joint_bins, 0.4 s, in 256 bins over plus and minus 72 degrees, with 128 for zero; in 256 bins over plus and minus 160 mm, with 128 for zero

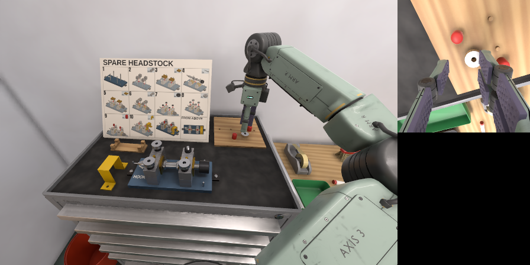R joints 63 110 -72 88 -69 109 -38, 711 -133 1037, -1 0 -100, 94 -35 -1, 38. Torso joints 605. Base. Camera 242 6 1348, 79 5 -61, 7 -100 0

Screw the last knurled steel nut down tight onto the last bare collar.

127 125 126 126 124 127 113 81 129 128 128 128
